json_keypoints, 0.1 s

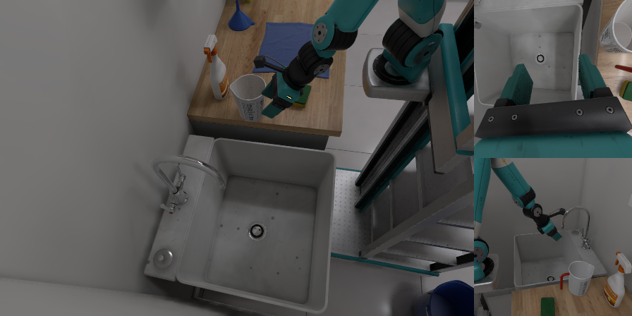R 584 79 630, 58 17 -79, 17 -98 -9, 66. Camera 493 601 1300, 19 -43 -88, -97 -20 -11
{"arm": {"points": [513.9, 58.4, 725.4, 576.6, 121.7, 634.2, 591.3, 36.9, 626.3]}}

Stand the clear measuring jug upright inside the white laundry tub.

{"arm": {"points": [519.4, 1.8, 710.4, 575.0, 57.5, 610.0, 586.0, -28.1, 605.8]}}
